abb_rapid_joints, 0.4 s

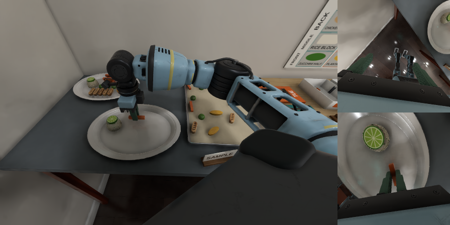R joints 112 25 -81 86 84 -97 5, 556 -116 49, 0 0 -100, 82 -57 0, 13. L joints 150 53 -80 112 125 -114 68, 374 256 310, -1 0 -100, 0 -100 0, 110. Torso joints 399. Base. Head -32 45. Camera 185 -43 426, 60 -37 -71, -53 -85 0
T_ROB_R: MoveAbsJ [111.7,25.1,-80.6,85.9,84.4,-96.6,4.5], vmax, fine, tool0;
T_ROB_R: g_MoveTo 12.7;
T_ROB_L: MoveAbsJ [150.2,53.0,-80.0,111.7,124.8,-114.3,68.4], vmax, fine, tool0;
T_ROB_L: g_MoveTo 110.0;
Set_torso [399.3];
Set_base [0.0,0.0,0.0];
Set_head [-31.9,45.4];

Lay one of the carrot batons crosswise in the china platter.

T_ROB_R: MoveAbsJ [109.6,26.0,-81.1,87.0,82.7,-94.6,5.1], vmax, fine, tool0;
T_ROB_R: g_MoveTo 10.3;
Set_head [-31.8,45.4];
